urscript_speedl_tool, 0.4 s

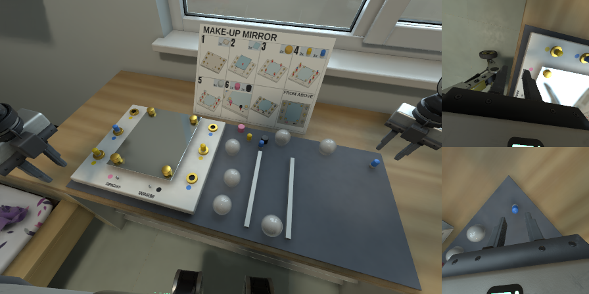R 463 416 314, 0 100 0, 68 0 -73, 36. L -363 353 215, -1 100 -1, 29 1 96, 30. Base. Head 5 52. Camera 508, 0 79 62, 100 0 0

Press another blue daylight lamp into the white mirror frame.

speedl(in_tool([0.000, 0.001, 0.116, 0.00, 0.00, 0.00]), a=5) # right
rq_move(171) # right
speedl(in_tool([0.000, 0.000, 0.000, 0.00, 0.00, 0.00]), a=5) # left
rq_move(185) # left
set_base([0.000, 0.000, 0.000])
set_head([0.00, 0.00])
